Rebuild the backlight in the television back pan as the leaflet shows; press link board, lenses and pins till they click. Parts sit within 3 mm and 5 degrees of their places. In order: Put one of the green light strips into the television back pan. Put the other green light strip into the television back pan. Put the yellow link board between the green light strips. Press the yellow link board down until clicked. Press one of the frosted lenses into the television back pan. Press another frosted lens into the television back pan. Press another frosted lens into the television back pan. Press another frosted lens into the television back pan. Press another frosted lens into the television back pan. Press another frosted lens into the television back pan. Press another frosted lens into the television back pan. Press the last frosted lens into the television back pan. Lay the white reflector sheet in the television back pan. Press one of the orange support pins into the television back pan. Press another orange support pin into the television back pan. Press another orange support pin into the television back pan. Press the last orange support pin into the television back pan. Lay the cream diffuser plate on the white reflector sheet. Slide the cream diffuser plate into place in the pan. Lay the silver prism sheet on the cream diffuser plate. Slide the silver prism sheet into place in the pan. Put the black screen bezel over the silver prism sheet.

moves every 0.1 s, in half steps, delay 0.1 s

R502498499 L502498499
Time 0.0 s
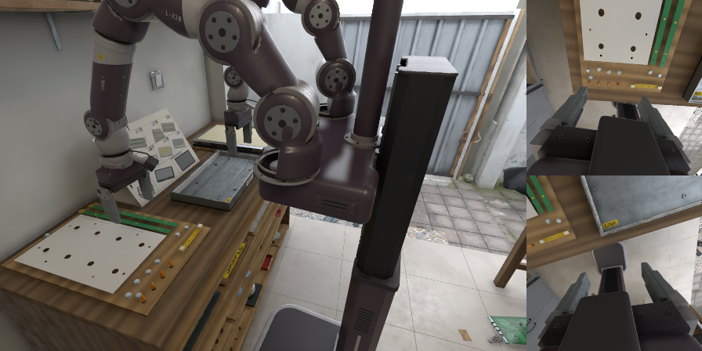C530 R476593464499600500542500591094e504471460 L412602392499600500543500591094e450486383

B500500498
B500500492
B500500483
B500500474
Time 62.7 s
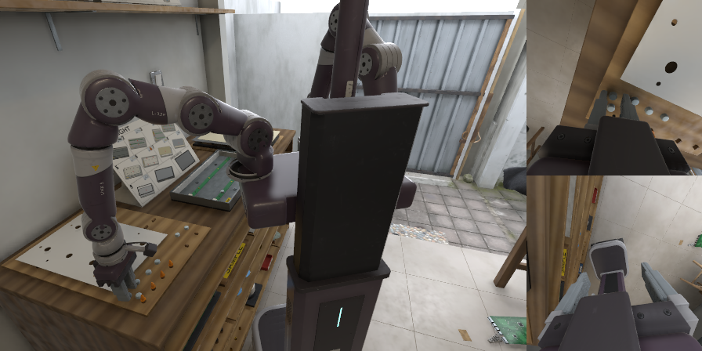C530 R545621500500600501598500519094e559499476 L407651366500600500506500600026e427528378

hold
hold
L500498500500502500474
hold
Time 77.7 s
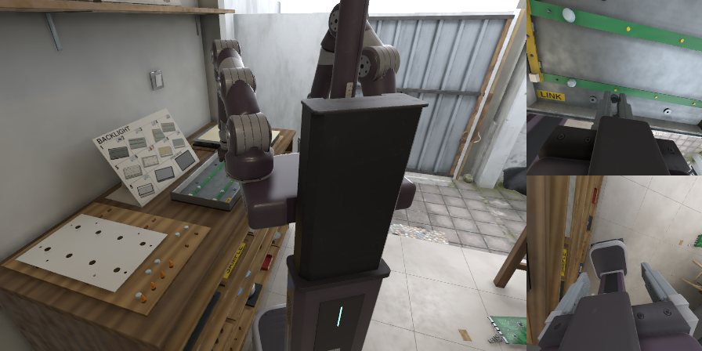C530 R546621500500600500598500519094e559499476 L461644509499600500532500595014e468522483

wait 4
L501498497
hold
hold
L500514500
L501528502
L501530502
L500522500
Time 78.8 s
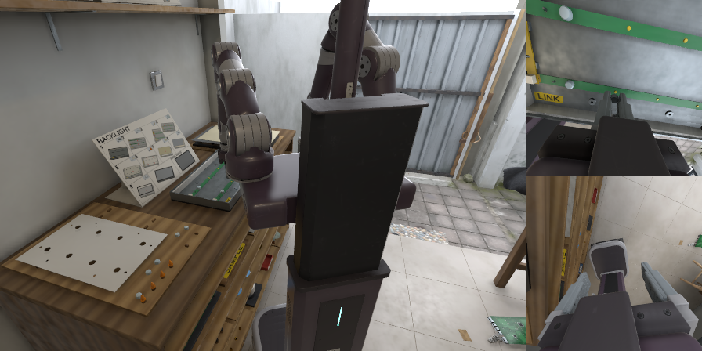C530 R546621500500600500598500519094e559499476 L461647509500600500532500595014e468524485

L502516499
L501514497
L501514497
L499514498
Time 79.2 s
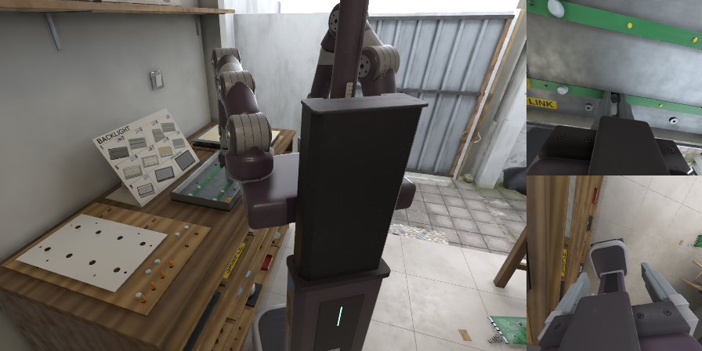C530 R546621500500600500598500519094e559499476 L461651509499600500532500595014e468528486

L499516498
hold
hold
hold
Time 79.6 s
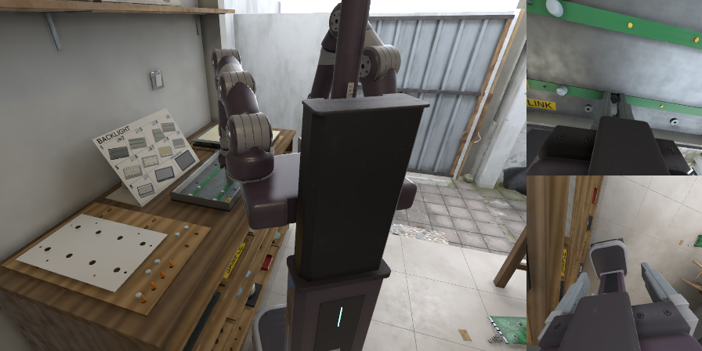C530 R546621500500600501598500519094e559499476 L461652509499600500532500595014e467529487

L501506497
L501502497500500500512
hold
hold
hold
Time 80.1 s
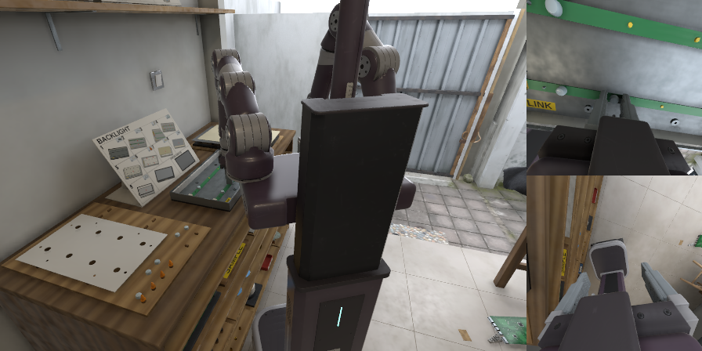C530 R546622500500600500598500519094e559499476 L461652509499600500532500595026e467529487

L501496497
L500474494
L495448487
L488436460
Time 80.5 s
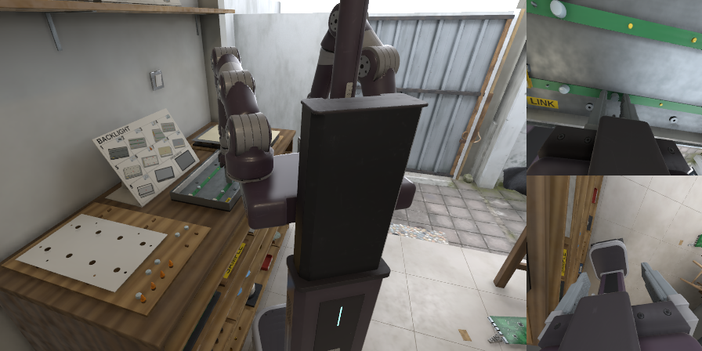C530 R546622500500600500598500519094e559499476 L460649509499600500532500595026e468527486

L480440431
L473458410
L470478400
L468494395
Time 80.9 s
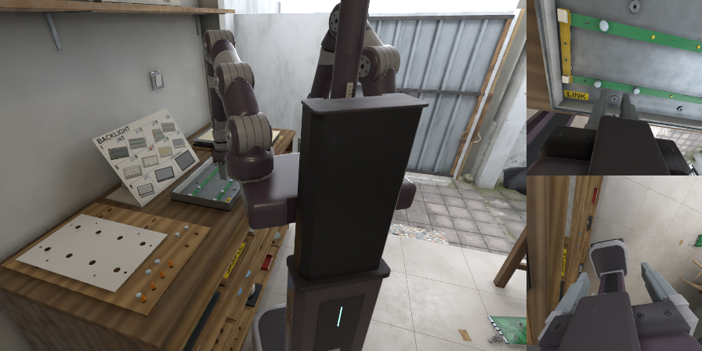C530 R546621500500600500598500519094e559499476 L456639494499600501532499595026e464515477

L468498395
L468498395
L468496395
Re498500501 L466496395e456496427
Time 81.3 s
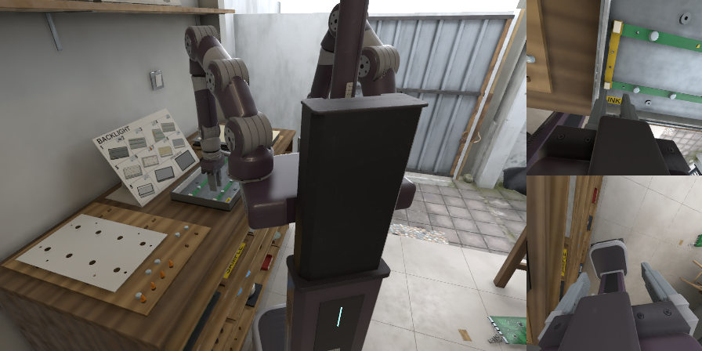C530 R545622500500600500598500519094e559499476 L449639473500600501532499595026e454512468

L468496397498500501500
L470498396
L470500396
L469500399
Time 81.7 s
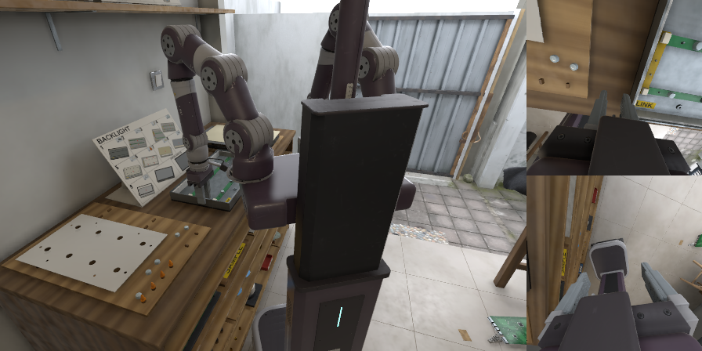C530 R546621500500600500598500519094e559499476 L442638451500600501532499595026e444511452

L470498396
L470498396
L468500397
L469500399498500501500
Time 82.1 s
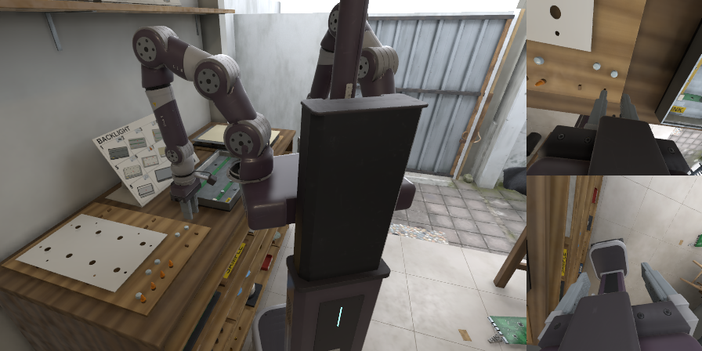C530 R545621500500600500598500519094e559499476 L435638433500600501532499595026e434511432

L469500399
L467498399
L465498400
L467500399
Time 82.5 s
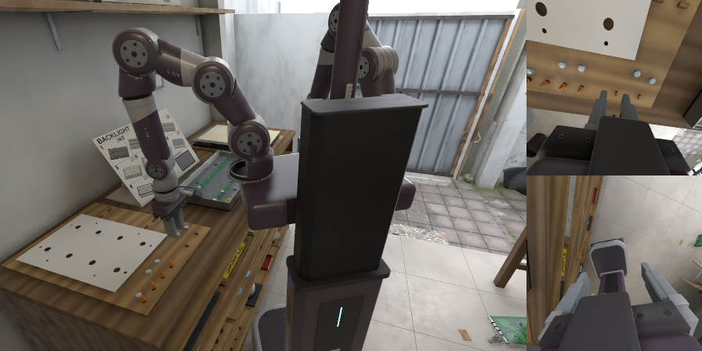C530 R545621500500600500598500519094e559499476 L428639411500600501532499595026e432512411

L467500397
L465498398
L462496397
L467500399
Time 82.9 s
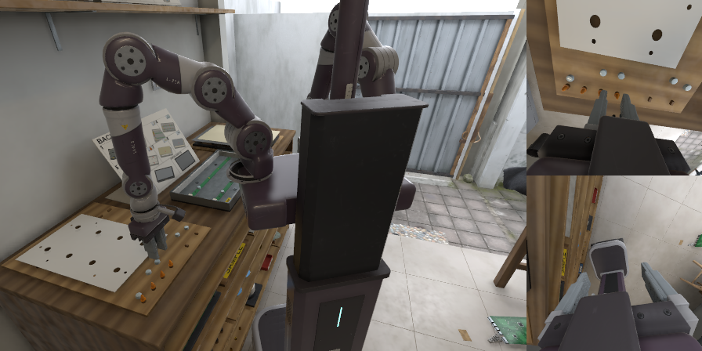C530 R545621500500600500598500519094e559499476 L420639387500600501532499595026e433513395

L472508406
L475520422
L481530439
L489534463
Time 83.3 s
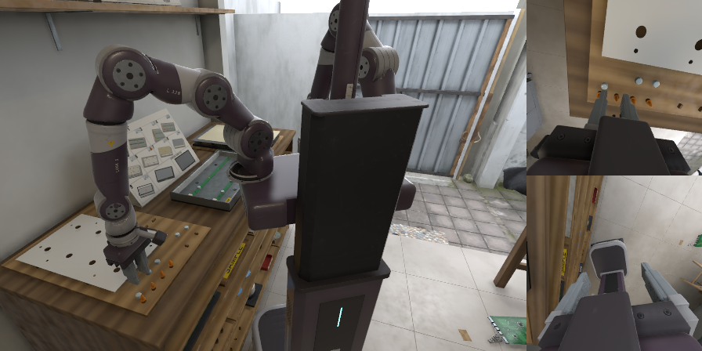C530 R546621500500600500598500519094e559499476 L415642369500600501532499595026e435518383

L497534484
L501522496
hold
hold
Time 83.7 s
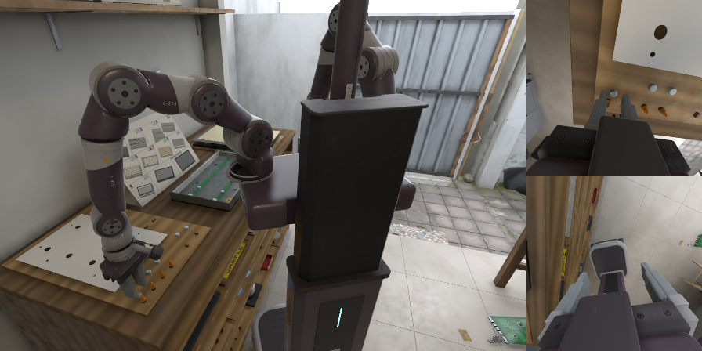C530 R545621500500600501598500519094e559499476 L414648366500600500532500595026e432524379

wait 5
L501498502
hold
hold
hold
L504510499
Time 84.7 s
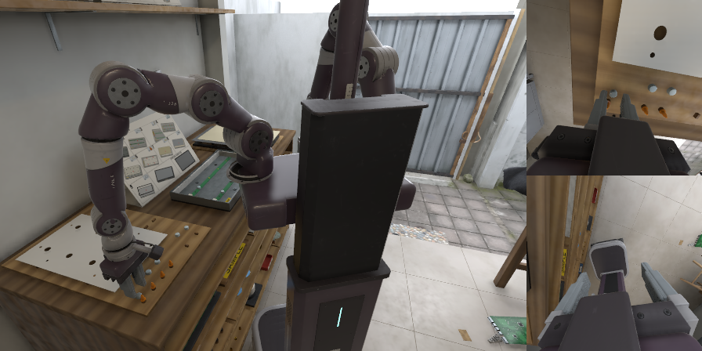C530 R545621500500600501598500519094e559499476 L413648366500600500532500595026e432524379

L506522498503498501500
L504526499
L502520499500500500500
L503510501
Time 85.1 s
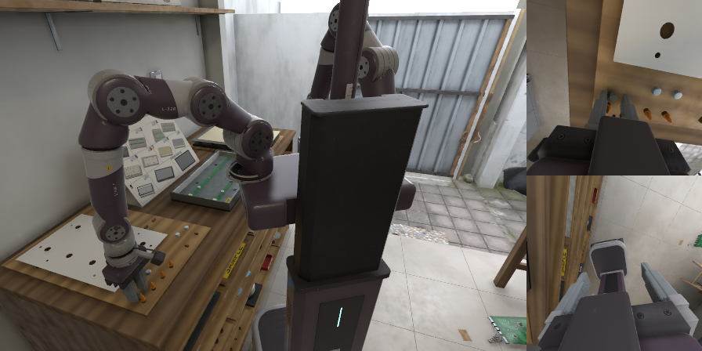C530 R545621500500600501598500519094e559499476 L414652366500600501531499595026e431527377

L503502501
hold
L502498499500500500474
hold
